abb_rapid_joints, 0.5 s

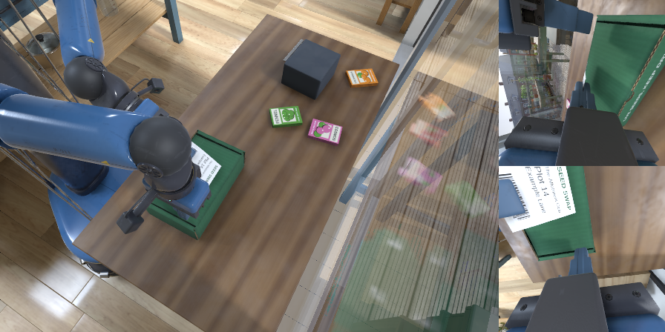R joints -14 25 71 0 -97 -77, 570 -92 106, -1 -1 -100, 100 1 -1, 0. L joints -42 -5 94 -50 -50 -27, 511 3 122, 86 1 -51, -51 -1 -86, 0. Torso joints 832. Base. Camera 764 -230 668, -21 43 -88, 88 48 3
T_ROB_R: MoveAbsJ [-14.2,25.2,70.8,-0.1,-96.6,-76.5], vmax, fine, tool0;
T_ROB_R: g_MoveTo 0.0;
T_ROB_L: MoveAbsJ [-42.1,-5.1,93.7,-49.7,-50.0,-27.5], vmax, fine, tool0;
T_ROB_L: g_MoveTo 0.2;
Set_torso [831.9];
Set_base [0.0,0.0,0.0];

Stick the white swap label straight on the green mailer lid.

T_ROB_R: MoveAbsJ [-15.0,27.1,67.3,0.0,-94.8,-75.7], vmax, fine, tool0;
T_ROB_L: MoveAbsJ [-43.3,-3.9,92.0,-50.5,-50.3,-25.9], vmax, fine, tool0;
T_ROB_L: g_MoveTo 0.0;
Set_base [0.1,0.1,0.0];
